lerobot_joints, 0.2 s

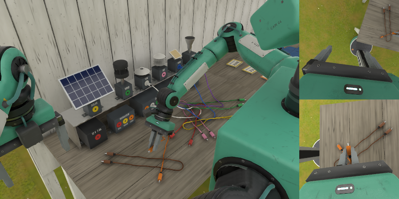R joints 97 32 -119 113 97 -35 -21, 486 -17 122, -4 50 -86, 100 7 -1, 13. L joints 122 75 -87 119 -66 114 -131, 412 390 453, 0 0 -100, 0 -100 0, 110. Torso joints 727. Base. Camera 18 453 814, 58 -58 -57, -73 -68 -5
{"right_j1.pos": 96.5, "right_j2.pos": 32.1, "right_j3.pos": -119.4, "right_j4.pos": 113.0, "right_j5.pos": 96.6, "right_j6.pos": -34.8, "right_j7.pos": -20.9, "right_grip.pos": 12, "left_j1.pos": 121.6, "left_j2.pos": 74.6, "left_j3.pos": -87.4, "left_j4.pos": 118.6, "left_j5.pos": -65.7, "left_j6.pos": 114.2, "left_j7.pos": -130.5, "left_grip.pos": 100, "t1.pos": 726.7, "forward.pos": 0.0, "left.pos": 0.0, "turn_left.pos": 0.0}

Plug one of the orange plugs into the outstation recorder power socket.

{"right_j1.pos": 100.1, "right_j2.pos": 37.2, "right_j3.pos": -122.6, "right_j4.pos": 115.8, "right_j5.pos": 85.3, "right_j6.pos": -32.3, "right_j7.pos": 1.5, "right_grip.pos": 0, "left_j1.pos": 121.5, "left_j2.pos": 74.6, "left_j3.pos": -87.4, "left_j4.pos": 118.6, "left_j5.pos": -65.8, "left_j6.pos": 114.1, "left_j7.pos": -130.6, "left_grip.pos": 100, "t1.pos": 727.1, "forward.pos": 0.2, "left.pos": 0.0, "turn_left.pos": 0.0}
